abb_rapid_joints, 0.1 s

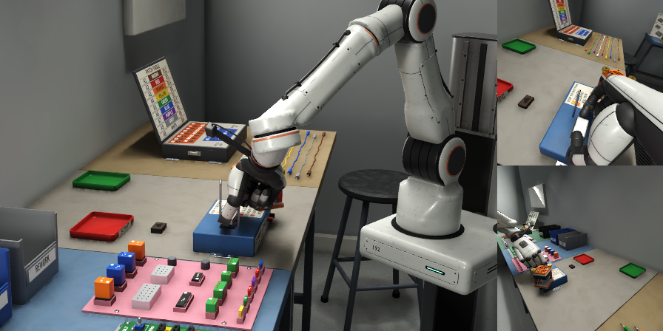R joints 2 18 105 -68 97 135, 532 -194 879, 23 -32 -92, -82 -57 0, 17, tips 25 39 155, 25 91 156, 9 63 92, -14 60 82, -31 58 74. Torso joints 387. Base. Camera 1483 868 1434, -66 -69 -29, -73 69 1
MoveAbsJ [2.2,17.8,105.0,-67.7,97.0,135.4], vmax, fine, tool0;
g_MoveTo 17.3;
Set_thumb [24.7,38.5,154.7];
Set_index [24.7,91.3,156.5];
Set_middle [9.0,62.8,91.8];
Set_ring [-14.5,59.8,81.9];
Set_little [-30.9,58.3,74.3];
Set_torso [386.7];
Set_base [0.0,0.0,0.0];

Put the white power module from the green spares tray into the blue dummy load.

MoveAbsJ [2.2,18.3,105.4,-67.3,96.2,136.3], vmax, fine, tool0;
g_MoveTo 2.3;
Set_thumb [25.1,42.8,153.0];
Set_index [25.4,87.4,154.8];
Set_middle [9.0,62.8,92.1];
Set_ring [-14.7,59.8,81.8];
Set_little [-30.2,58.4,74.5];
